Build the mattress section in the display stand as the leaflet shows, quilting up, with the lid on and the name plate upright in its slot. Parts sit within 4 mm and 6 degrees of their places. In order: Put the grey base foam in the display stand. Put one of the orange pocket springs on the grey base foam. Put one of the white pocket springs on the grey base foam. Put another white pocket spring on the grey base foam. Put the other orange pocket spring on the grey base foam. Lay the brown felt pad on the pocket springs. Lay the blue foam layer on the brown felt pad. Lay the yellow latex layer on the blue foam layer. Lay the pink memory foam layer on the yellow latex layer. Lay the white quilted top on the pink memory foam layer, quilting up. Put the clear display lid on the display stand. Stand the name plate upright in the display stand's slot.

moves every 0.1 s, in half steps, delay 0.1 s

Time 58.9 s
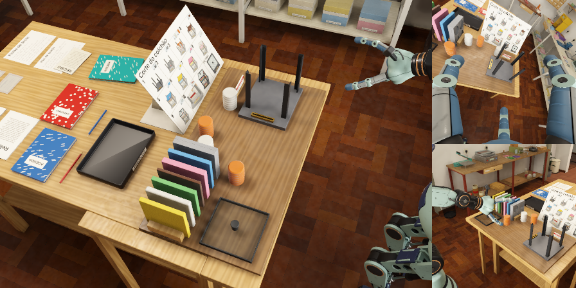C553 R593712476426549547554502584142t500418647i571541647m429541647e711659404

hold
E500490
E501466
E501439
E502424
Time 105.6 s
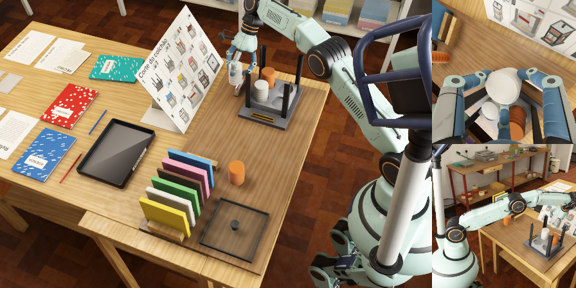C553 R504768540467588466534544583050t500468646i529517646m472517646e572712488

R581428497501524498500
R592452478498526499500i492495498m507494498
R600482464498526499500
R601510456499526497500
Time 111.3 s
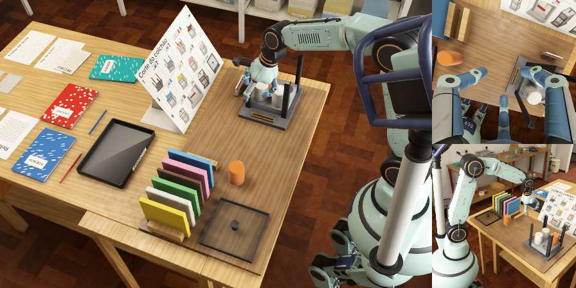C553 R516751493471595509555509583067t500458646i536521647m464521646e595658437

R470540402512486498500
R471540405509488499500
R472542403509486499500
R473544405509486499500
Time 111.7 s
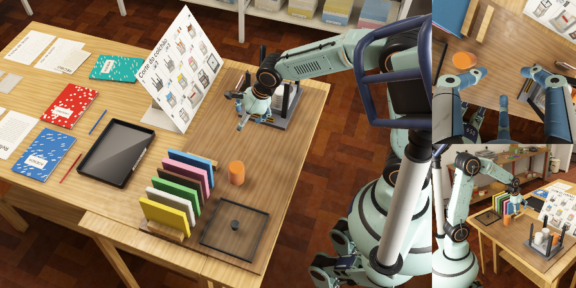C553 R509759471471595515547501589067t500458646i536521647m464521646e596657431

R472546403510486502500
R475550411508486501500
R478556418506486502500
R487560445504492501500
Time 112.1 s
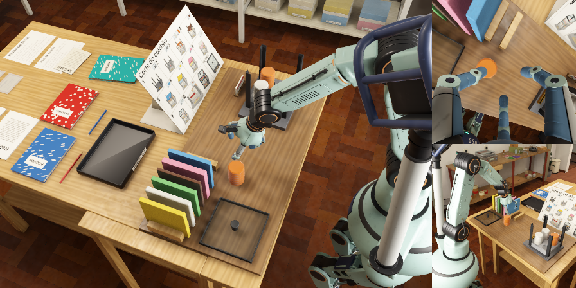C553 R503770451469593518537494593067t500458646i536521647m464521646e591658428

R495552474501496503500
R499534491
R501514498
hold
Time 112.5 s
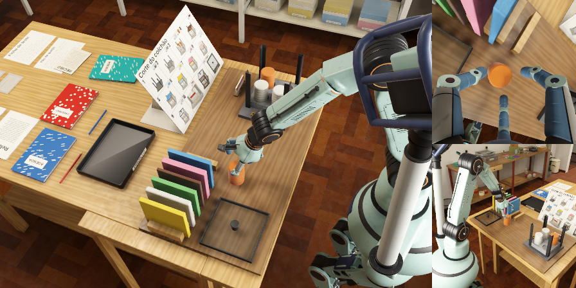C553 R502779446467593518534494594067t500458646i536521647m464521646e584660428

hold
hold
R496520499
R494540498
R496550499
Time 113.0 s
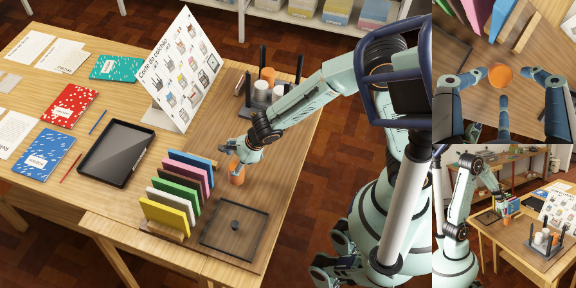C553 R502781445467593518534494594067t500458646i536521647m464521646e583661428

R497550501
R499538502
R500524500
hold
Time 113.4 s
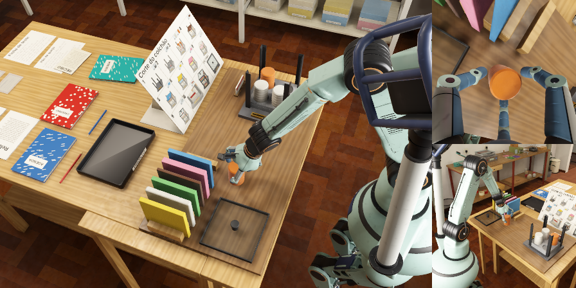C553 R501791445467593518534494594067t500458646i536521647m464521646e576665429

hold
R502500501
hold
R500500500
